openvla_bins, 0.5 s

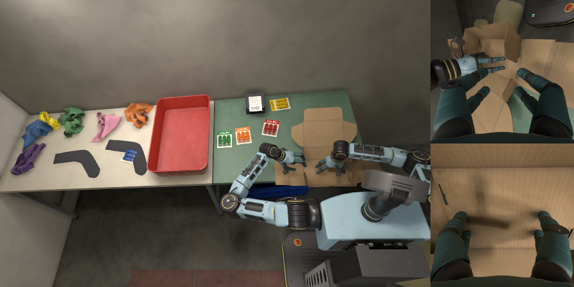R 619 137 1425, 15 50 86, -99 4 14, 112, tips 19 -66 131, 19 66 131, -19 66 131, -19 -66 131. L 423 104 1344, 79 33 51, -61 38 70, 47, tips 18 32 131, 19 -31 131, -19 -30 131, -19 31 131. Base. Camera 1390, -15 -50 -85

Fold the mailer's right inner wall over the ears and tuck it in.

128 128 128 128 128 128 231 127 128 128 128 128 128 128 128 128 128 128 128 141 115 134 131 70 163 130 128 133 128 128 120 129 128 121 129 128 135 129 128 128 128
